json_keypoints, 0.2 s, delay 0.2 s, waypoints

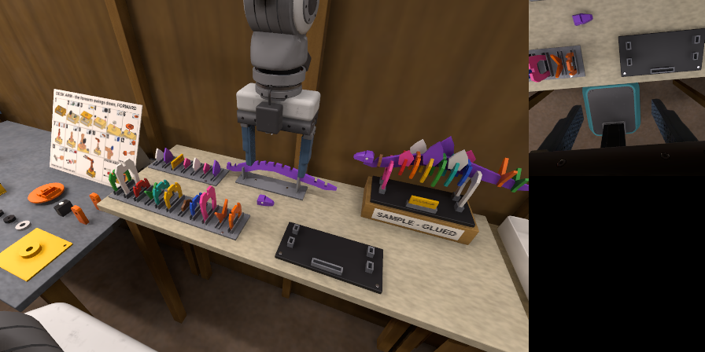R 438 -69 233, 0 0 -100, 0 -100 0, 81. Base. Camera 109 -178 471, 74 29 -61, 37 -93 1
{"arm": {"points": [438.2, -68.5, 353.3, 438.0, -18.4, 233.1, 437.8, -119.7, 233.5]}, "base": [0.0, 0.0, 0.000]}

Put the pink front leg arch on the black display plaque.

{"arm": {"points": [458.4, 14.6, 303.3, 458.5, 36.2, 183.3, 458.4, -7.2, 183.3]}, "base": [-0.1, 0.0, 0.000]}
